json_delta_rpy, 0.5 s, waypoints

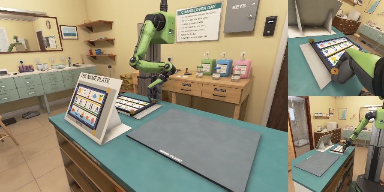R 294 -447 36, 18 -21 -96, -82 -57 -4, 11, tips 15 28 124, 15 64 126, 7 45 63, -10 43 56. Base. Camera 870 -1152 367, -65 69 -32, 74 67 -3

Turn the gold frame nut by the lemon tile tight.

{"arm": {"position": {"x": 0.7, "y": 0.2, "z": 0.3}, "rotation": {"roll": -0.1, "pitch": -0.1, "yaw": 0.1}, "grip": 0.23, "thumb": {"thumb_x": -0.1, "thumb_y": -6.0, "thumb_z": 0.0}, "index": {"index_x": 0.0, "index_y": 9.5, "index_z": -0.3}, "middle": {"middle_x": 0.0, "middle_y": -1.0, "middle_z": 5.5}, "ring": {"ring_x": 0.0, "ring_y": -1.8, "ring_z": 4.6}}}
